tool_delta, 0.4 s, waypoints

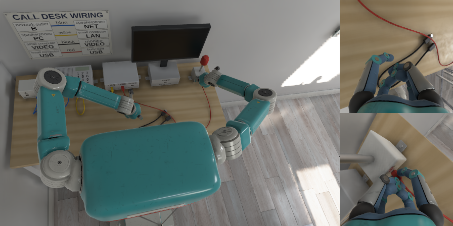R 360 1156 803, -9 86 50, 11 51 -86, 0, tips 0 14 100, 11 0 123, 0 -15 77, -9 0 121. L -5 1103 531, 26 93 28, 63 -38 68, 0, tips 0 -13 105, 17 0 123, 0 15 78, -16 0 123. Base. Camera 1196, 13 89 44, 99 -15 0

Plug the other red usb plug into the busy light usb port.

R500498501501500500500t500502500i481500489m500498502r519500488 L501501500499501501500t500497496i500500500m500502501r500500500 B501500500
